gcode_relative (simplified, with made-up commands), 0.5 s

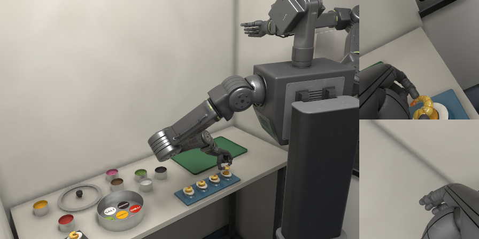R 503 17 655, 51 86 -2, 83 -50 -25, 81, tips 13 -10 103, 18 89 104, 3 90 105, -11 90 102, -24 88 86. L 325 159 59, -23 -14 -96, -52 86 0, 14, tips 14 -20 91, 14 -57 91, 5 -37 54, -9 -35 48, -18 -35 43. Base. Camera -883 573 871, 90 -16 -40, -20 -98 -6

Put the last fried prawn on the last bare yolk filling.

T2 G91 G1 X-0.5 Y0.4 Z-18.4 A-0.4 B0.3 C1.3 S13.1
T2 M100 (thumb) 0.4 2.0 1.2
T2 M100 (index) -0.9 -4.5 1.3
